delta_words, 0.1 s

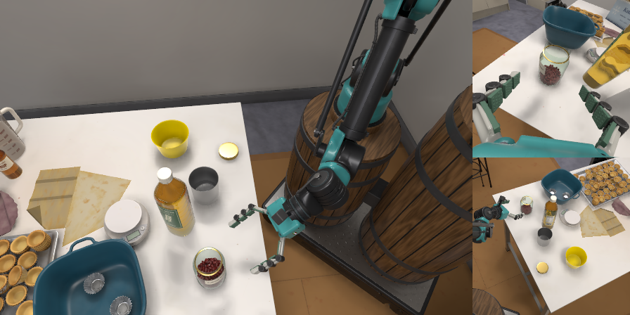R 12 759 273, -77 53 -35, -41 0 91, 116. Camera 864, 0 81 59, 100 0 0

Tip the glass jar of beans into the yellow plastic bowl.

R left 4 down 3 near 1
